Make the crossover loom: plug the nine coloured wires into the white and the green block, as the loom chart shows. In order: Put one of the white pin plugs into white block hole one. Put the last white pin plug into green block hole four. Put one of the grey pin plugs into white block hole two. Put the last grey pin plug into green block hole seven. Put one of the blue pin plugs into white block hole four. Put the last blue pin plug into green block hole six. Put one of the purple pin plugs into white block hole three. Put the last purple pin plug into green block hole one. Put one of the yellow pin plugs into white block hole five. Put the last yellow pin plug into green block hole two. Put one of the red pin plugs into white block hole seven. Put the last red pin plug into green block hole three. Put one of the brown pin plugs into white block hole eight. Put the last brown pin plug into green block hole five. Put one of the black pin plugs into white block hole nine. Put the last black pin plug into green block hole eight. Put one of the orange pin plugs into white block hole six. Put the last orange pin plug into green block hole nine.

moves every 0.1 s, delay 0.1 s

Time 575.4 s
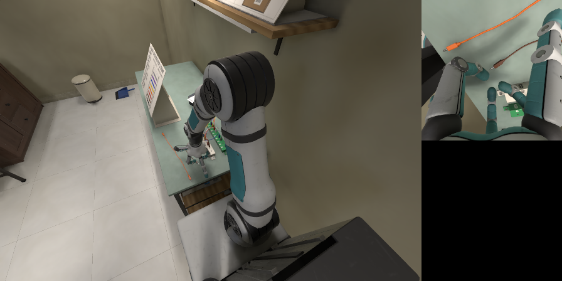C551 R481685364500600500573500569025t500480632i610464631m512517632r488517632l388463629e509540314 E475551

R494524507
R498519503
R500512500
R501505499
hold
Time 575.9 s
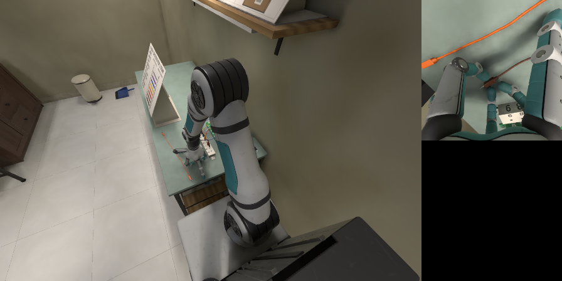C551 R479695366501600500573500568024t500480632i610464631m512517632r488516632l388463629e505545321 E475551

Rt500501501i502499498m499499501r501499501
Rt500504501m497497501r503497501
Rm497496500r503496500
Rt500505500m497496500r503496500
Rt500505500m497496500r503496500
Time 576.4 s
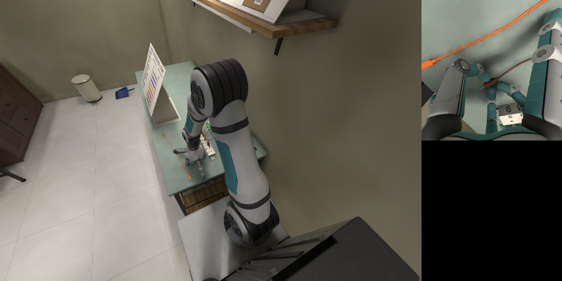C551 R479695366501600500573500568016t500484633i611464631m510514632r491513633l388463629e505545321 E475551

Rt500505500m497496500r503496500
Rt500505500m497496500r503496500
Rt500501500m500499500r500499500
Rt500502498i501500499m499498498r501498498l502500502
Rt500502497i498501502l505501504
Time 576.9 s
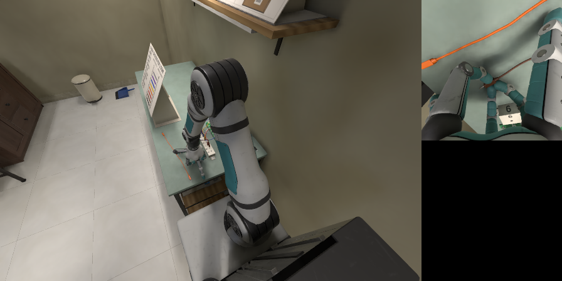C551 R479695366501600500573500568009t500488633i611464631m507510633r493510633l388463629e505545321 E475551

Ri496501503l506502505
Ri496501503l506502505
Rt500502499i496501503l506502505
Ri494502505l506502505
hold
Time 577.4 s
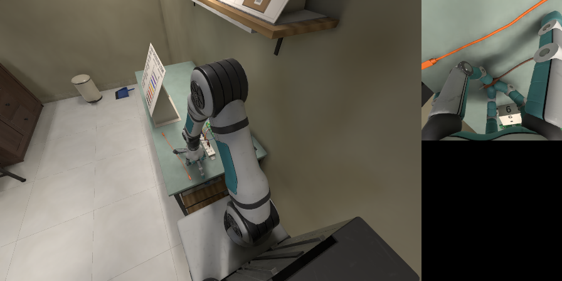C551 R479695366500600500573500568008t500488632i608465633m507510632r493510632l393465634e505545321 E475551

hold
Rl506502505
hold
Ri496501503l504502503
Rl502501502
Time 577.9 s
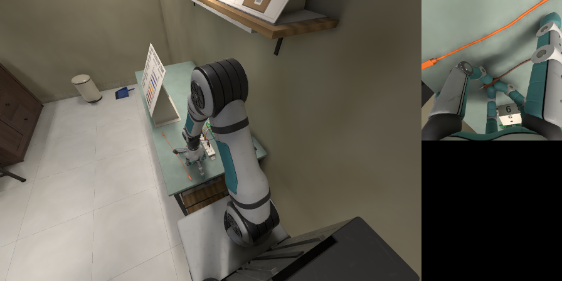C551 R478695366500600500573500568008t500488632i607465634m507510632r493510632l394465635e505545321 E475551

hold
hold
R502501499i495502504
R502498499t500503498r502498498
R501488499500498500500i494502505m498498498l504501503
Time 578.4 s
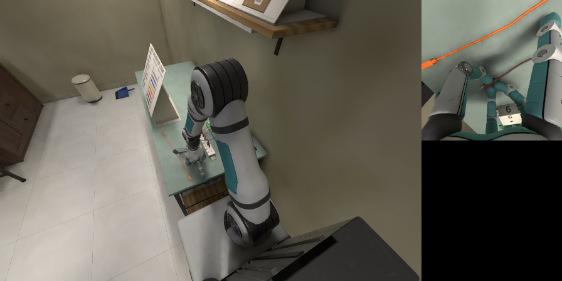C551 R479695366500600500573500568008t500488632i607465634m507510632r493510632l393465635e505545320 E475551

R501479498500491500500i494502504
R499476497500478500500r502497498l503501502
R498478497500466500500l503501502
R498482497500460500500i496501502l503501502
R500486498500458500500i495502503l504501502
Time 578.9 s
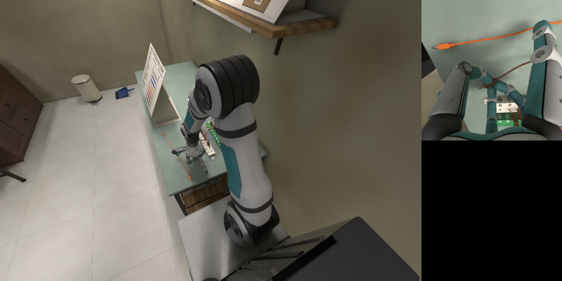C551 R478684365500600500541500591008t500489632i600468639m507510632r493510632l399467639e509539312 E475551

R503490499500457500500i494502503l503501502
R507494500500458501500l503501502
R512496503499463504500l504501502
R515497505498469505500l502501501
R515498505498479506500l502501501
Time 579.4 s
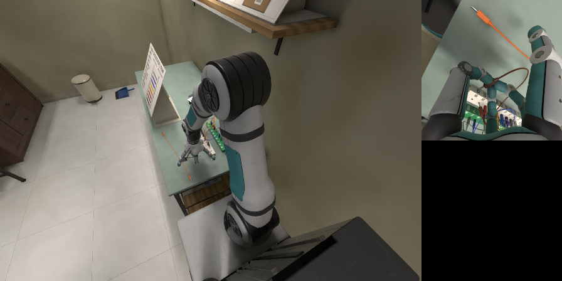C551 R481680366497600499466500594008t500489632i593470643m507510632r493510632l404469642e513538311 E475551

R513500504497488506500l502501501
R516504505496490507500
R517508506495490508500
R511513504497493505500
R504515501
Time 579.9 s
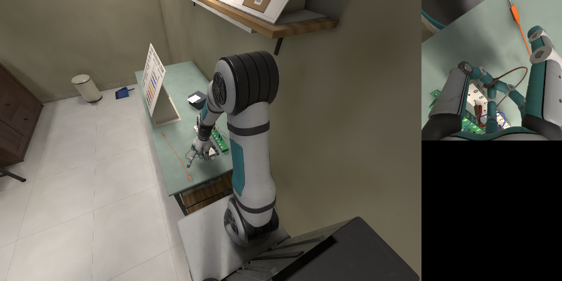C551 R488683368485598490445500583008t500489632i593470643m507510632r493510632l406470643e517540318 E475551

R501509499
hold
hold
hold
R500499499
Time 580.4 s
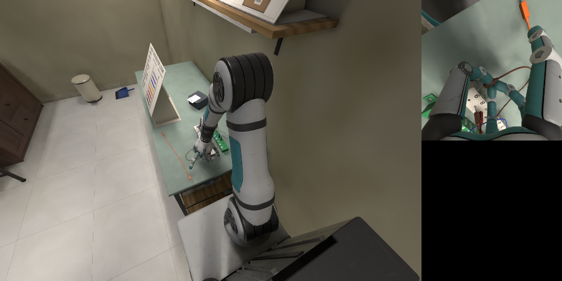C551 R488686368485598489444500583008t500489632i593470643m507510632r493510632l406470643e516542320 E475551

R496494497
R491489494501502499500
R486488493503508495500t500502499i501499500m499497498r501498498l499500499
R483490493505515491500i502499499l498499499
R485494494505522491500i502499499
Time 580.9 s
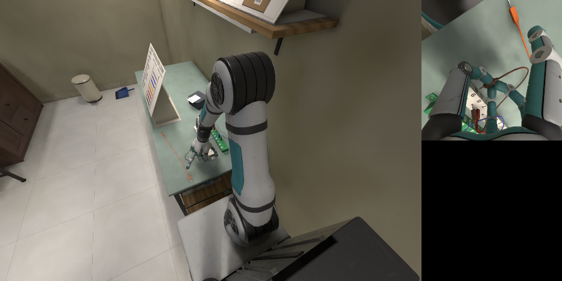C551 R483683366490599494451501587008t500488632i594469642m507510632r493510632l406470643e514539313 E475551

R489498495503527492500l498499499
R491499497501531494500
R494502498501537497500
R497505499500542499500i502500499m499498498r501498499l499500499
R500510501500543500500
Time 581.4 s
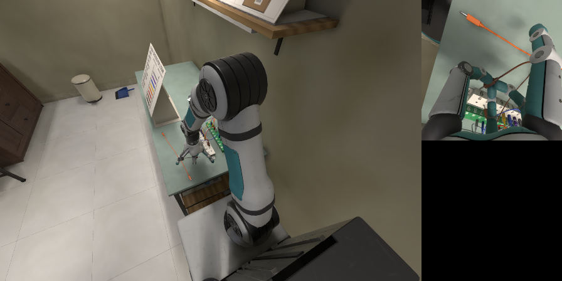C551 R478683365500600500509500600008t500488632i596469642m507510632r493510632l404469642e509539312 E475551

R502514502500540500500
R502514503500534501500
R503513502501526501500
R503511501501515500500
R502509500500506500500
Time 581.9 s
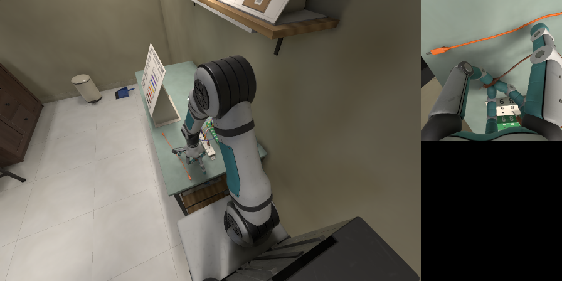C551 R479690366500600500567500575008t500488632i597469641m507510632r493510632l403469641e507543318 E475551

R501508500500502500500
R501508499500501500500t500501499m499499499
Rt500501500m500499500r500499500
Rt500499500m500501500r500501500
Rm501501500r499501500
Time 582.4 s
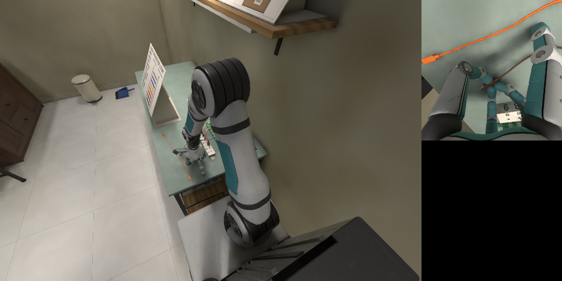C551 R478693366500600500569500572009t500488633i598469640m508511633r493510633l402469640e505544320 E475551

Rt500499500
Rt500499500m501501500r499501500
Rt500496500m502503500r498503500
Rt500494500i505498497m503504500r497504500l496498498
Ri508497494l490496493
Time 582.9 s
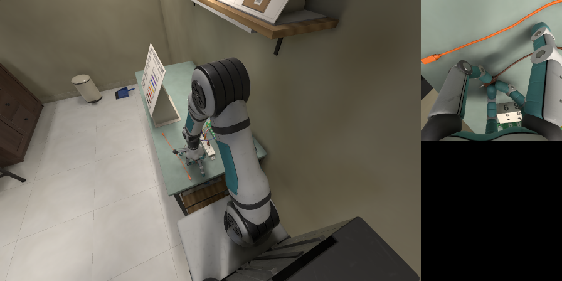C551 R478693366500600500569500572015t500485633i598468640m509513632r491513633l402469640e506544320 E475551

Ri511496492l488496491
Ri511496491r499501500l488496489
Ri509497492l493498494
R501496500t500498500i504499496m501502500r499502500l497499498
R501489500i501500499
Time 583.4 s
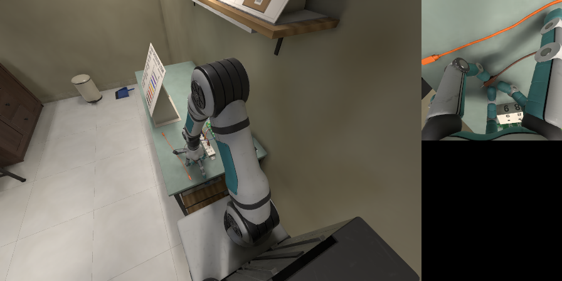C551 R479694366500600500569500572022t500481633i613463629m511516632r489516633l387463629e506544320 E475551

R501482499r499501500
R502479499
R501480500
R501482500
R501486500
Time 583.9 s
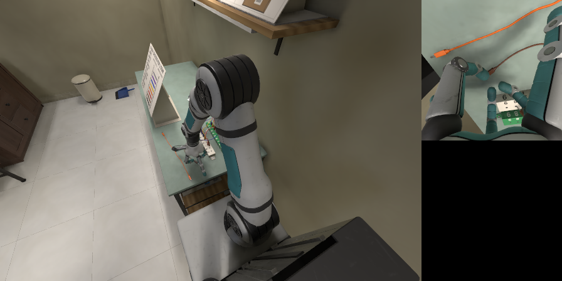C551 R479684366500600500569500572026t500479633i613463629m512517633r488517633l387463629e509540313 E475551

R501492500
hold
hold
R503488500500501500500
R505476500500502500500
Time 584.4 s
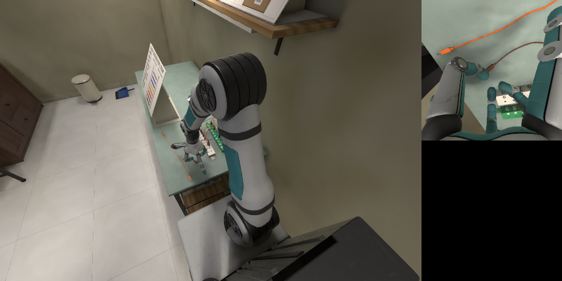C551 R479681366501600500569500572026t500479633i613463629m512517633r488517633l387463629e511538310 E475551

R507469500500504500500
R509467502500505500500
R514471508500507500500
R519478513500510500500
R524488517500512500500
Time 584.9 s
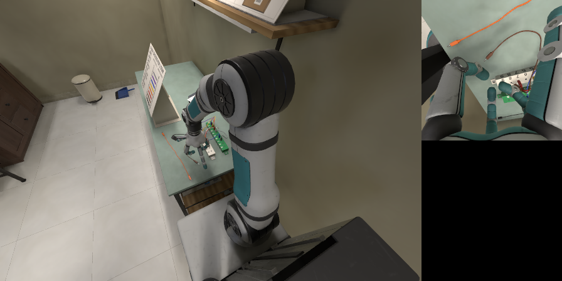C551 R484665369500600500576500565026t500479633i613463629m512517633r488517633l387463629e518534302 E475551

R527497520500512500500
R528501522500512500500
R527502521500512500500
R522501516500510500500
R515500511500507499500
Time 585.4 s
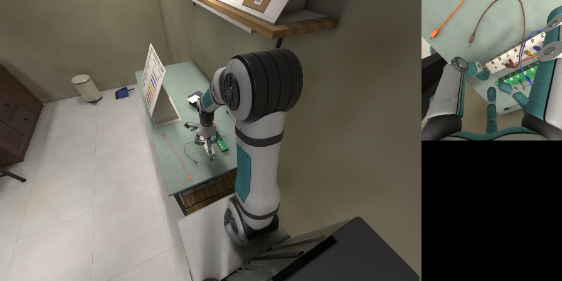C551 R498664380499600500589501545026t500479633i613464629m512517633r488517633l387463629e521535307 E475551

R508499506
hold
R501500499501500500500
hold
hold
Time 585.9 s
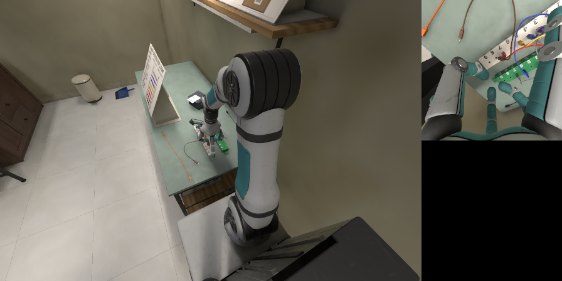C551 R501664382500600500591500541026t500479633i613463629m512517633r488517633l387463629e521535308 E475551

hold
R499508504500502500500t500501500
R498517509500504500500t500503499i497501503m499498499r501498499l501500501
R497521511500504500500t500502500i500499500m500499500r501499500l500500499
R497520511500504500500t500501499i500499500r501499499
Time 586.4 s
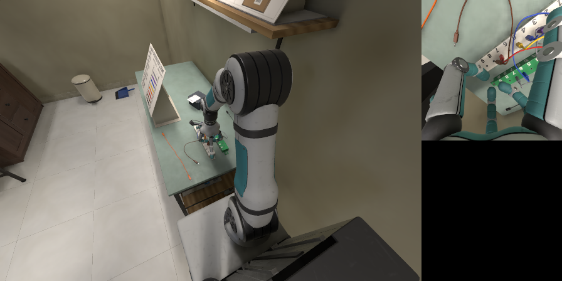C551 R499671386500600500593500537023t500481632i612464630m512516632r488516632l388464630e519538314 E475551

R498518508500504500500t500502499i497501503m499499499r501499499l502501501
R499515506t500500501i500501500m500500501r500500501l498499498
R499512503501501501500t500501499i499501501m499499499r501499499l497499498
R500510500t500499501i502499498m499499501r500500501l498499498
R501509499i504499496l497499497
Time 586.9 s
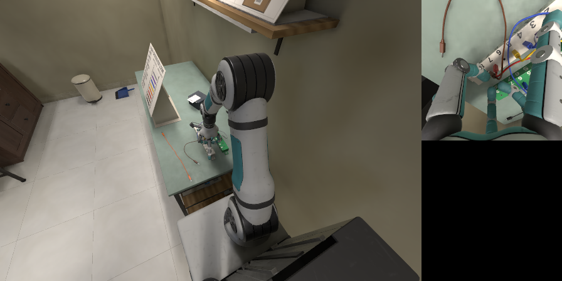C551 R498679389500600500594500533021t500482632i610464632m511516632r489515632l390464632e517542321 E475551

R501509499500500500500i504499496l497499497
R501509499
R501508500
R501504500i503499497
hold
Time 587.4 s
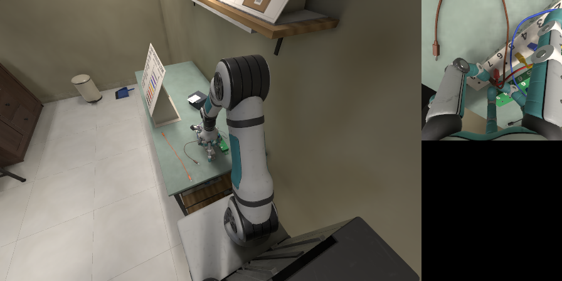C551 R498684389500600500594500533021t500481633i611464631m511515633r489516633l387463629e517544324 E475551

hold
Rt500504500i502499498m498497500r502497500
Rt500505500m497495500r503496500
Rt500505500r503495500
Rt500505499m497495499r503495499
Rt500505499m496495499r503495499
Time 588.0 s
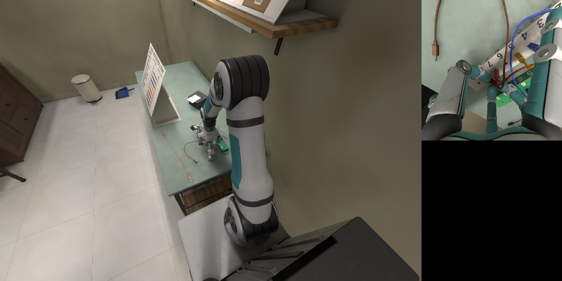C551 R498684389500600500594500533011t500486633i613463629m508511633r492511633l387463629e517544324 E475551

Rt500503500m498498500r503496500
Rt500499500m500500499r503496500
Rt500502499m498498498r501499499l501500501
Rt500503497i498501502m497497497r501499497l504502504
Rt500504498i496501504l506502505
